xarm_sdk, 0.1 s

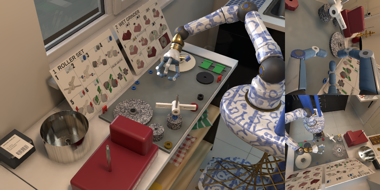R 511 111 981, -12 83 -54, 73 44 52, 29, tips 0 -24 131, 19 11 131, -18 10 131. Base. Camera -33 1182 1961, 39 -63 -67, -84 -54 1
arm.set_servo_cartesian([511.0, 110.6, 981.1, 136.1, -41.3, 153.7])
arm.set_gripper_position(171)
arm.move_thumb(0.0, -24.0, 131.2)
arm.move_index(18.7, 10.8, 130.8)
arm.move_middle(-18.5, 10.5, 130.9)
base.move(0.0, 0.0, 0.0)

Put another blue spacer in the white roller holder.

arm.set_servo_cartesian([538.4, 88.3, 980.1, 148.8, -37.4, 138.5])
arm.set_gripper_position(203)
arm.move_thumb(0.0, -25.5, 131.9)
arm.move_index(21.9, 12.2, 132.3)
arm.move_middle(-21.6, 12.8, 132.3)
base.move(-0.2, 0.1, 0.0)
